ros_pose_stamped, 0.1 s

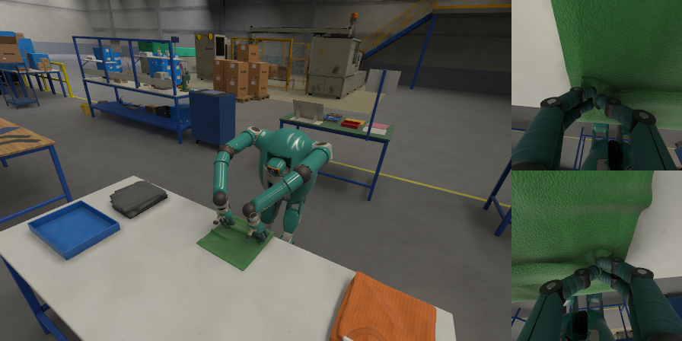R 508 -100 25, -37 -8 -93, 3 -100 7, 0, tips 0 -5 141, 12 8 144, -12 8 145. L 503 108 25, -36 8 -93, -3 -100 -7, 0, tips 0 7 142, 12 -8 145, -12 -11 145. Base. Camera 1377 558 909, -78 -44 -45, -52 86 5
right_pose: {position: {x: 0.5080, y: -0.0995, z: 0.0249}, orientation: {x: 0.981, y: 0.008, z: -0.188, w: 0.038}}
right_gripper: {position: 0.0000}
right_thumb: {thumb_x: 0.0000, thumb_y: -0.0045, thumb_z: 0.1410}
right_index: {index_x: 0.0115, index_y: 0.0080, index_z: 0.1444}
right_middle: {middle_x: -0.0115, middle_y: 0.0078, middle_z: 0.1445}
left_pose: {position: {x: 0.5033, y: 0.1083, z: 0.0254}, orientation: {x: -0.982, y: 0.010, z: 0.186, w: 0.040}}
left_gripper: {position: 0.0000}
left_thumb: {thumb_x: 0.0000, thumb_y: 0.0072, thumb_z: 0.1418}
left_index: {index_x: 0.0115, index_y: -0.0078, index_z: 0.1446}
left_middle: {middle_x: -0.0115, middle_y: -0.0110, middle_z: 0.1453}
base: {forward: 0.0000, left: 0.0000, turn_left: 0.000}

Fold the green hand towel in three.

right_pose: {position: {x: 0.5138, y: -0.0995, z: 0.0218}, orientation: {x: 0.981, y: 0.009, z: -0.188, w: 0.038}}
right_thumb: {thumb_x: 0.0000, thumb_y: 0.0143, thumb_z: 0.1296}
right_index: {index_x: 0.0115, index_y: -0.0102, index_z: 0.1350}
right_middle: {middle_x: -0.0115, middle_y: -0.0103, middle_z: 0.1353}
left_pose: {position: {x: 0.5064, y: 0.1084, z: 0.0228}, orientation: {x: -0.981, y: 0.011, z: 0.187, w: 0.040}}
left_thumb: {thumb_x: 0.0000, thumb_y: -0.0139, thumb_z: 0.1294}
left_index: {index_x: 0.0115, index_y: 0.0115, index_z: 0.1348}
left_middle: {middle_x: -0.0115, middle_y: 0.0100, middle_z: 0.1350}
base: {forward: 0.0002, left: 0.0000, turn_left: 0.000}
